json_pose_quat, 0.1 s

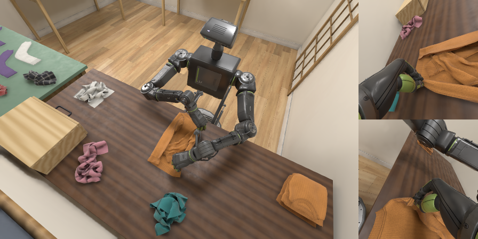R 372 94 56, 1 6 -100, 26 96 6, 0, tips 15 44 123, 23 51 126, 8 53 126, -13 47 122, -28 49 109. L 630 88 53, 1 0 -100, -56 83 0, 0, tips 16 -39 125, 21 -52 126, 6 -51 125, -12 -47 122, -27 -49 109. Base. Camera 899 189 886, -51 -23 -83, -48 88 5
{"right": {"position": [0.372, 0.094, 0.056], "rotation": [0.003, 0.132, 0.991, 0.031], "gripper": 0.000, "thumb": [0.015, 0.044, 0.123], "index": [0.023, 0.051, 0.126], "middle": [0.008, 0.053, 0.126], "ring": [-0.013, 0.047, 0.122], "little": [-0.028, 0.049, 0.109]}, "left": {"position": [0.630, 0.088, 0.053], "rotation": [0.003, -0.294, 0.956, -0.001], "gripper": 0.000, "thumb": [0.016, -0.039, 0.125], "index": [0.021, -0.052, 0.126], "middle": [0.006, -0.051, 0.125], "ring": [-0.012, -0.047, 0.122], "little": [-0.027, -0.049, 0.109]}, "base": [0.000, 0.000, 0.000]}

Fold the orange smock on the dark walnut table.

{"right": {"position": [0.372, 0.088, 0.055], "rotation": [0.005, 0.132, 0.990, 0.043], "thumb": [0.021, 0.080, 0.101], "index": [0.019, 0.027, 0.113], "middle": [0.005, 0.040, 0.118], "ring": [-0.012, 0.047, 0.122], "little": [-0.028, 0.050, 0.109]}, "left": {"position": [0.630, 0.083, 0.052], "thumb": [0.021, -0.084, 0.099], "index": [0.019, -0.025, 0.112], "middle": [0.005, -0.039, 0.119]}}
